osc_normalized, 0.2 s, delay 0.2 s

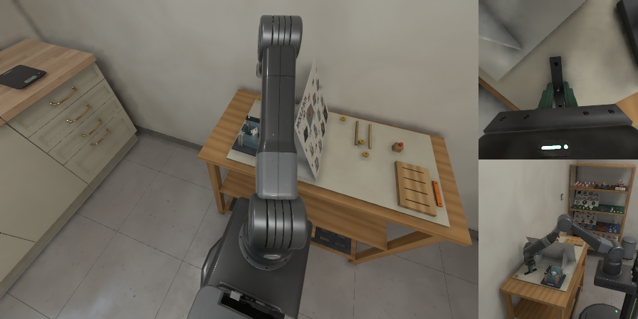R 698 144 25, 0 0 -100, -84 54 0, 19. Base. Camera -100 26 728, 53 20 -82, 35 -94 0

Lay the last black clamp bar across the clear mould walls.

[-0.038, 0.005, 0.136, -0.002, 0.003, 0.014, 1.00, 0.000, 0.000, 0.000]
